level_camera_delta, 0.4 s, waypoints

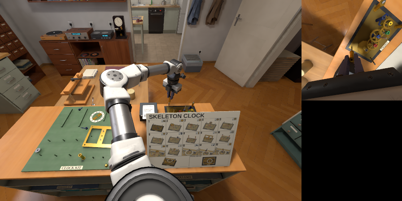R 132 535 565, 0 100 0, 71 0 -70, 15. Base. Camera 663, 0 71 70, 100 0 0

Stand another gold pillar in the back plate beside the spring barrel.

R499511500500500500485 B500500500
